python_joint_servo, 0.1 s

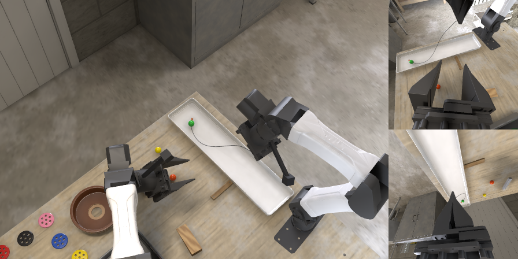R joints 0 -25 115 72 91 12, 247 -295 156, 30 -2 -95, 20 98 4, 0. L joints 37 40 65 53 32 101, 355 -133 181, -36 -79 -50, -83 51 -21, 50. Camera 5 257 1281, 33 -39 -86, -75 -66 1
right.servo_j([-0.004, -0.436, 2.016, 1.253, 1.592, 0.204])
right.gripper.move(0.000)
left.servo_j([0.649, 0.704, 1.139, 0.930, 0.566, 1.754])
left.gripper.move(0.050)

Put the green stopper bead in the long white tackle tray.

right.servo_j([0.023, -0.411, 2.114, 1.261, 1.587, 0.119])
